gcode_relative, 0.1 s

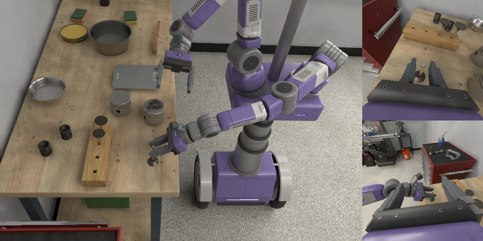R 267 -463 294, 93 -14 -35, -10 -99 12, 94. L 371 -531 81, 6 -85 -53, -100 -7 0, 34. Camera 1114 -528 1064, -67 8 -74, 4 100 7

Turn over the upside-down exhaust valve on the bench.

T2 G91 G1 X-0.1 Y-0.1 Z-0.3 A0.2 B-0.1 C0.0 S34.0
